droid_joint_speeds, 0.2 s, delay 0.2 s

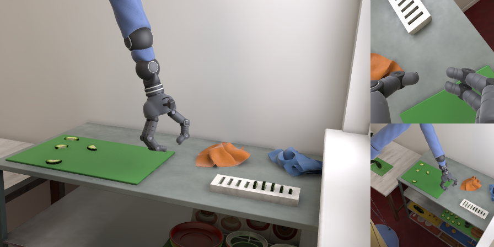R joints -17 124 -84 110 -4 0 3, 0 -946 97, -24 -23 -94, -5 97 -22, 49, tips 0 -37 160, 15 35 161, -15 35 161. Torso joints 862. Base. Camera -1106 -301 515, 82 -51 -26, -52 -85 5

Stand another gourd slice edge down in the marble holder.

[0.34, 0.04, 0.04, 0.09, -0.05, 0.21, 0.98, 0.68, 0.000, 0.000, 0.000, 0.000, 0.000, 0.000, 0.000, 0.000, 0.000, 0.000, 0.000, 0.000, 0.00]
